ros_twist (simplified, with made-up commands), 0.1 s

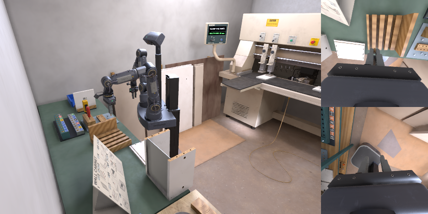R 152 -418 82, 0 0 -100, -71 -71 0, 34. L 421 370 316, 0 -1 -100, 36 -93 1, 6. Base. Camera 396 1665 946, -23 -87 -43, -97 26 -1

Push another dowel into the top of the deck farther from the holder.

right_twist: {linear: {x: 0.000, y: 0.000, z: 0.000}, angular: {x: 0.00, y: 0.00, z: 0.00}}
right_gripper: {position: 0.034}
left_twist: {linear: {x: -0.021, y: 0.227, z: 0.067}, angular: {x: -0.01, y: 0.00, z: -0.26}}
left_gripper: {position: 0.000}
cmd_vel: {linear: {x: 0.000, y: 0.000}, angular: {z: 0.00}}
